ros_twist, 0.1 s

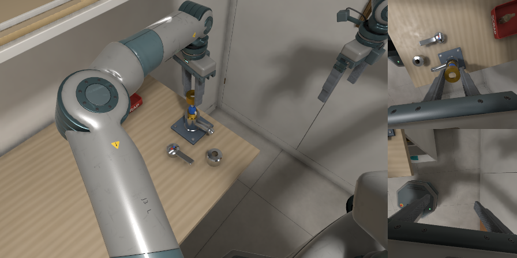R 376 -471 204, 0 0 -100, 0 -100 0, 128. L 620 -112 160, 0 0 -100, 100 9 0, 41. Base. Camera 155 218 771, 48 -35 -81, -57 -82 2

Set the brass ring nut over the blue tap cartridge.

right_twist: {linear: {x: 0.000, y: 0.000, z: 0.000}, angular: {x: 0.00, y: 0.00, z: 0.00}}
right_gripper: {position: 0.128}
left_twist: {linear: {x: -0.006, y: 0.008, z: -0.086}, angular: {x: 0.00, y: 0.00, z: 0.00}}
left_gripper: {position: 0.031}
cmd_vel: {linear: {x: 0.000, y: 0.000}, angular: {z: 0.00}}
